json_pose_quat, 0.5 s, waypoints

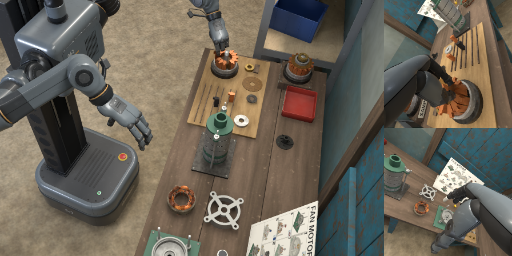R 478 -288 1185, 0 0 -100, 100 0 0, 96, tips 17 -13 122, 29 106 123, 6 107 125, -18 107 121. L 504 408 916, 22 6 -97, -66 75 -10, 1, tips 16 -32 123, 24 -55 125, 6 -45 63, -14 -43 56. Base. Camera 877 -877 2143, -20 56 -80, 91 41 5
{"right": {"position": [0.478, -0.288, 1.185], "rotation": [0.000, -0.707, -0.707, 0.000], "gripper": 0.096, "thumb": [0.017, -0.013, 0.122], "index": [0.029, 0.106, 0.123], "middle": [0.006, 0.107, 0.125], "ring": [-0.018, 0.107, 0.121]}, "left": {"position": [0.504, 0.408, 0.916], "rotation": [0.112, -0.354, 0.928, -0.011], "gripper": 0.001, "thumb": [0.016, -0.032, 0.123], "index": [0.024, -0.055, 0.125], "middle": [0.006, -0.045, 0.063], "ring": [-0.014, -0.043, 0.056]}, "base": [0.000, 0.000, 0.000]}

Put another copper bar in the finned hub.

{"left": {"position": [0.507, 0.409, 0.905], "rotation": [0.110, -0.348, 0.931, -0.013], "gripper": 0.000, "thumb": [0.018, -0.041, 0.121], "index": [0.023, -0.047, 0.122], "middle": [0.006, -0.045, 0.064], "ring": [-0.013, -0.043, 0.056]}}
